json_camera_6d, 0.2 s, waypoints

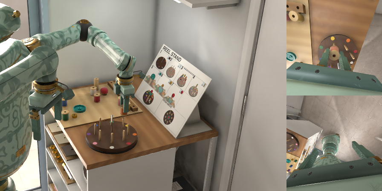R -281 89 1324, -5 88 47, -33 43 -84, 110. L -81 51 1919, -5 88 48, 35 46 -81, 30. Base. Camera 1086, 5 -88 -47
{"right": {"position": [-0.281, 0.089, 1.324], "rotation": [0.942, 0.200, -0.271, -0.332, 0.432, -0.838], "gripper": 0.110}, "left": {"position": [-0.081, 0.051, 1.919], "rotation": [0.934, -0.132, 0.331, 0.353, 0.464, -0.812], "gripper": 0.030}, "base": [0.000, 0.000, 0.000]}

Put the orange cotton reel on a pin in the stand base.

{"right": {"position": [-0.281, 0.089, 1.324], "rotation": [0.942, 0.200, -0.270, -0.332, 0.433, -0.838], "gripper": 0.110}, "left": {"position": [-0.066, 0.066, 1.884], "rotation": [0.935, -0.135, 0.329, 0.353, 0.460, -0.815], "gripper": 0.000}, "base": [0.000, 0.000, 0.000]}
